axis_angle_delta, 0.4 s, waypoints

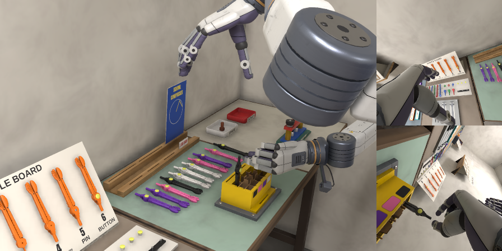R 443 -193 154, 92 -39 -11, 39 92 -1, 4, tips 15 33 124, 16 61 126, 6 43 73, -10 40 66, -22 40 59. L 522 20 432, 0 0 -100, -100 0 0, 96, tips 15 12 123, 21 -106 124, 4 -106 125, -13 -107 122, -28 -104 102. Base. Camera 444 787 643, 15 -91 -39, -98 -18 4

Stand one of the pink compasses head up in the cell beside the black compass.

right position: 3.1 -0.4 1.5; rotation: 0.13 0.96 -0.27 18.5; gripper: 0.3; thumb: -0.1 -0.1 0.0; index: 0.0 0.1 0.0; middle: 0.0 0.0 0.0; ring: 0.0 0.0 0.0; little: 0.1 0.0 0.1
left position: 0.0 0.0 0.0
base: 0.0 0.1 0.0
